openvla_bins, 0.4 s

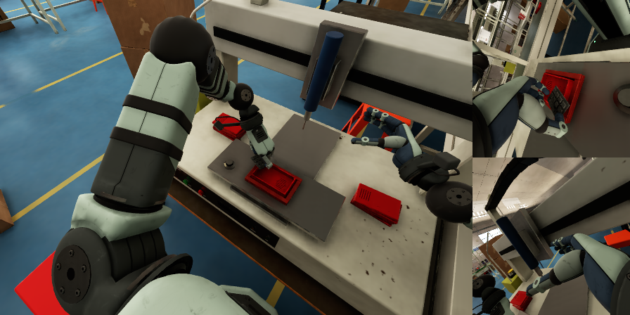R 283 -70 467, -81 -40 43, 57 -71 41, 81, tips 13 -10 103, 18 89 104, 3 90 105, -11 90 102. L 77 7 647, 16 55 82, -50 -67 55, 29, tips 13 -12 91, 13 -69 92, 6 -37 54, -8 -36 48. Camera 584, 0 -62 -79

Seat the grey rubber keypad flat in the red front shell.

128 128 128 128 128 128 255 128 128 128 128 128 128 128 128 128 128 128 128 146 148 114 124 90 90 44 128 128 128 128 128 128 128 127 127 128 128 127
